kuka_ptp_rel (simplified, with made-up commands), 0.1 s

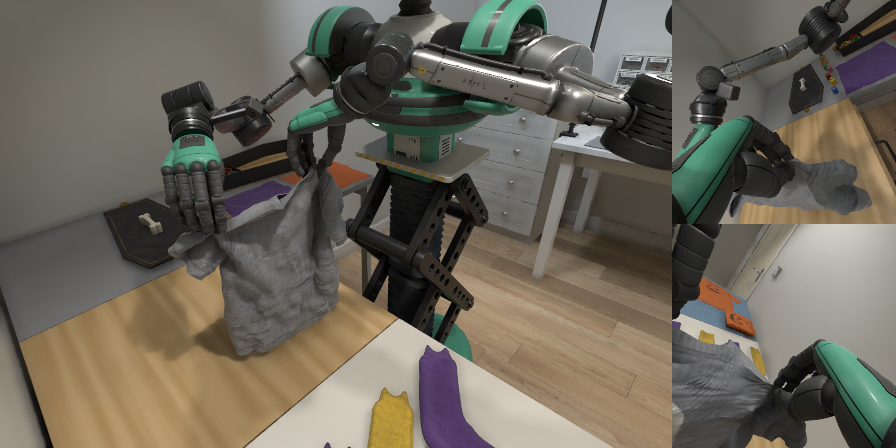R joints 60 21 -47 88 70 -54 -17, 566 66 1065, 19 36 -91, 43 81 41, 0, tips 16 43 123, 21 57 126, 4 55 125, -12 50 122, -27 52 109. L joints 75 64 -62 128 99 -58 -12, 378 71 1089, 4 -15 -99, -30 94 -15, 0, tips 16 -43 123, 22 -56 126, 4 -54 124, -12 -50 121, -28 -52 109. Torso joints 305. Base. Camera 770 536 1330, -59 -64 -50, -72 70 -5

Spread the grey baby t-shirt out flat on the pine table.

R: PTP_REL {A1 0.57, A2 -1.31, A3 -0.50, A4 -0.64, A5 -1.01, A6 0.06, A7 0.96}
L: PTP_REL {A1 -0.97, A2 1.98, A3 1.02, A4 -0.26, A5 2.71, A6 0.39, A7 -2.92}
